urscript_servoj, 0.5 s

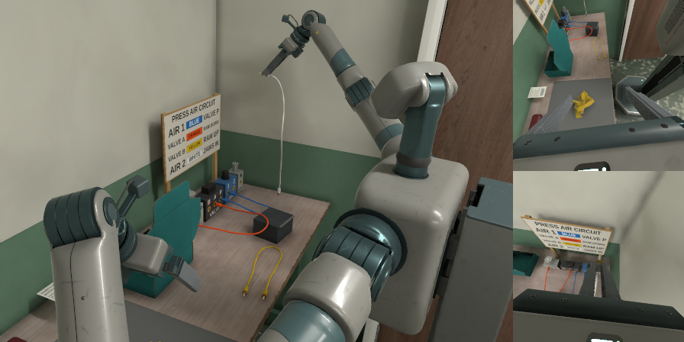R joints 109 50 -54 45 -107 94 -17, 762 -607 1374, 64 11 -76, 17 -99 0, 12. L joints 9 73 35 125 126 -101 153, 366 386 1186, 16 -62 -77, -97 -26 0, 128. Torso joints 729. Base. Camera -88 813 1649, 48 -78 -39, -84 -54 5
servoj([1.8959, 0.8663, -0.9467, 0.7858, -1.8670, 1.6440, -0.2914]) # right
rq_move(231) # right
servoj([0.1550, 1.2692, 0.6085, 2.1782, 2.2034, -1.7713, 2.6669]) # left
rq_move(0) # left
set_torso([0.729])
set_base([0.000, 0.000, 0.0000])

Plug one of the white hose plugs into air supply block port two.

servoj([1.9689, 0.7123, -0.9932, 0.4810, -1.9167, 1.6125, -0.4231]) # right
rq_move(254) # right
servoj([0.1549, 1.2687, 0.6098, 2.1792, 2.2035, -1.7718, 2.6676]) # left
